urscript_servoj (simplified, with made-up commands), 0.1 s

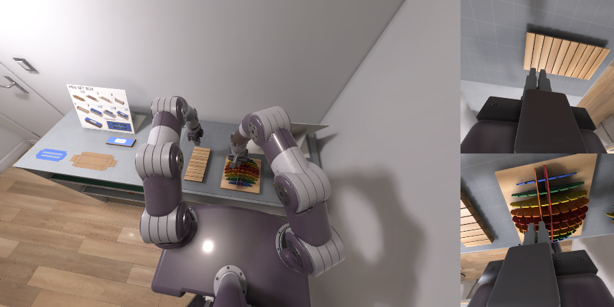R joints -31 48 16 89 0 27 30, 431 33 127, 0 0 -100, 1 -100 0, 9. L joints 11 50 24 67 -1 39 -101, 536 287 135, 0 1 -100, -100 1 0, 8. Torso joints 890. Base. Camera 14 12 872, 54 8 -84, 15 -99 0
right: servoj([-0.5396, 0.8337, 0.2870, 1.5513, -0.0009, 0.4669, 0.5298])
right: rq_move(232)
left: servoj([0.1975, 0.8651, 0.4137, 1.1777, -0.0148, 0.6758, -1.7638])
left: rq_move(233)
set_torso([0.890])
set_base([0.000, 0.000, 0.0000])

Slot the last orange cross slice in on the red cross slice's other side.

right: servoj([-0.4754, 0.8082, 0.2925, 1.5734, 0.0014, 0.4672, 0.3122])
right: rq_move(230)
left: servoj([0.1967, 0.8657, 0.4135, 1.1771, -0.0154, 0.6761, -1.7626])
left: rq_move(230)
